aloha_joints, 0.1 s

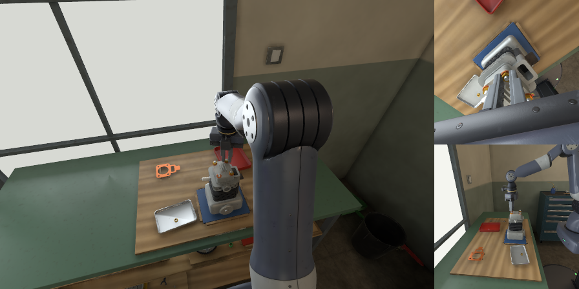R joints 3 32 79 -1 70 -159, 528 -28 235, -1 -1 -100, -40 -92 1, 12. Torso joints 543. Base. Camera 23 133 758, 73 -18 -65, -24 -97 0
[0.054, 0.553, 1.376, -0.012, 1.221, -2.783, 0.11, 0.543, 0.000, 0.000, 0.000]

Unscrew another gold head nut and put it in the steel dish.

[0.059, 0.552, 1.375, 0.000, 1.223, -2.530, 0.25, 0.543, 0.000, 0.000, 0.000]
